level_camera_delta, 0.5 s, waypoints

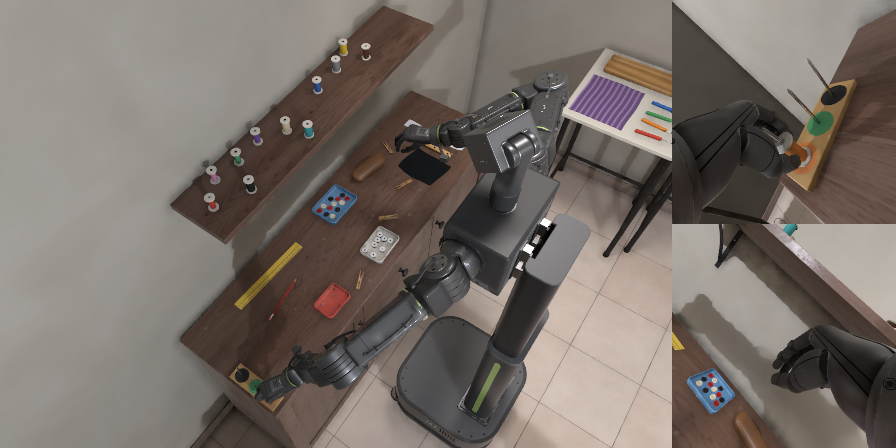R 116 1323 1156, -47 87 15, -83 -50 26, 4, tips 12 31 105, 20 47 105, 5 48 105, -9 34 56, -18 33 50. L -312 1632 489, -22 97 -6, 92 23 30, 22, tips 14 -22 104, 20 -57 105, 5 -57 105, -9 -36 47, -18 -35 43. Base. Camera 1903, -6 83 55, 100 7 0

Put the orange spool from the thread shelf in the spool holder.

R499500500500500500501t500500499i501500501m500500500r500500500l500500500 L500502499500500500507t500504500i500496500m500496500r500501500l500500500 B500500500
